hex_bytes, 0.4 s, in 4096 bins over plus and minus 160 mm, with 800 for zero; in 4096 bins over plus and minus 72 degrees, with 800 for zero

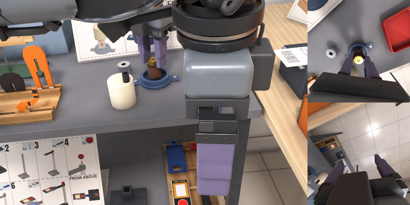R 42 230 227, 0 100 0, -12 0 -99, 94. L -30 345 634, 0 100 1, 80 0 -59, 35. Base. Camera 409, -5 60 80, 100 8 0

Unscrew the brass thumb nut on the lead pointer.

8008008008008008000008007FF8007F2806D3CA05800800800
